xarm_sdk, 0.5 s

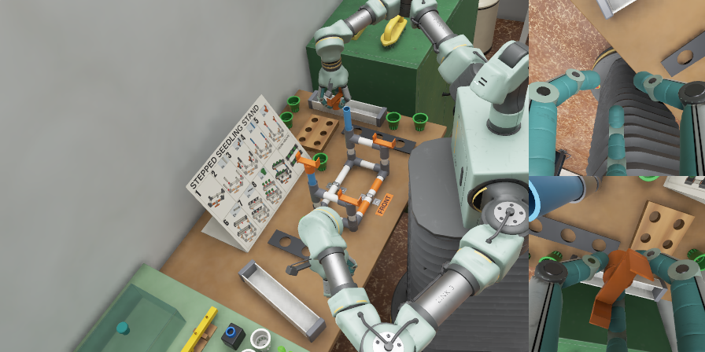R 423 -392 215, 0 0 -100, 80 -59 0, 24, tips 0 -18 147, 18 10 146, -19 11 146. L 413 238 201, -2 0 -100, 80 -60 -2, 40, tips 0 28 146, 24 -14 147, -24 -14 147. Base. Camera 287 826 1329, 23 -62 -75, -97 -12 -20
right.set_servo_cartesian([422.6, -391.6, 214.6, 179.9, -0.2, 53.6])
right.set_gripper_position(146)
right.move_thumb(0.0, -18.0, 146.7)
right.move_index(18.1, 10.2, 146.1)
right.move_middle(-18.6, 11.3, 146.4)
left.set_servo_cartesian([412.8, 238.3, 200.5, -179.1, 1.0, 53.0])
left.set_gripper_position(238)
left.move_thumb(0.0, 27.8, 146.3)
left.move_index(24.5, -13.7, 146.9)
left.move_middle(-23.8, -14.4, 146.6)
base.move(0.0, 0.0, 0.0)

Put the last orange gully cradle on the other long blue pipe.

right.set_servo_cartesian([378.8, -376.8, 319.9, 180.2, 0.3, 14.8])
right.set_gripper_position(56)
right.move_thumb(0.0, -8.4, 142.6)
right.move_index(7.6, 4.7, 141.5)
right.move_middle(-7.1, 4.5, 141.2)
left.set_servo_cartesian([412.6, 238.3, 200.6, -179.1, 0.9, 53.0])
left.set_gripper_position(237)
left.move_thumb(0.0, 27.4, 146.4)
left.move_index(24.4, -13.5, 146.9)
left.move_middle(-23.9, -14.5, 146.6)
